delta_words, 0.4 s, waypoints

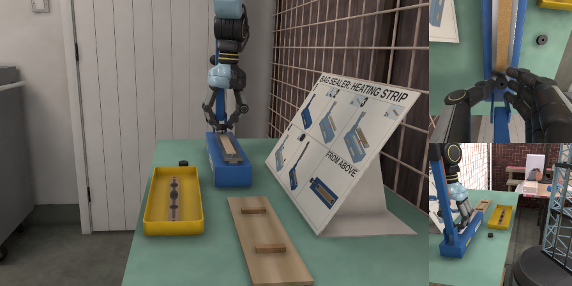R 31 225 1057, -6 100 -1, -99 -6 -9, 23, tips 0 -21 175, 30 19 177, 0 25 178, -30 18 177. Camera 1094, 0 27 96, 100 -2 0

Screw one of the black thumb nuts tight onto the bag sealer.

R down 8 away 1 tipaway 0 close 14t500504499i500500500m500493498r500500500
